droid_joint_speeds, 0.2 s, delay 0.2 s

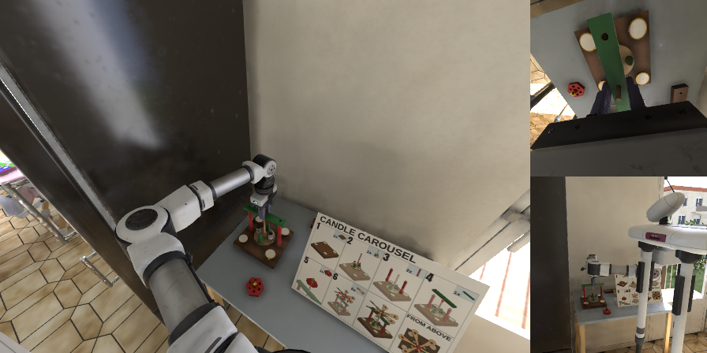R joints -70 93 93 95 86 87 77, 735 201 937, -1 -1 -100, 98 -22 0, 27. Torso joints 679. Base. Camera 253 29 1487, 77 27 -58, 33 -94 0

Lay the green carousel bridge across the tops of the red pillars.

[0.01, -0.01, 0.01, -0.02, 0.00, 0.00, 0.00, 1.00, 0.000, 0.000, 0.000, 0.00]
